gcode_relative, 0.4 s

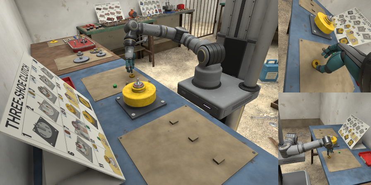R 386 -225 49, 0 0 -100, 71 71 0, 37, tips 13 15 104, 20 64 106, 5 64 105. Base. Camera 731 495 405, -39 -75 -54, -86 51 -8

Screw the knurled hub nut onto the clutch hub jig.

G91 G1 X0.7 Y-1.5 Z-23.5 A0.0 B0.0 C0.0 S37.2
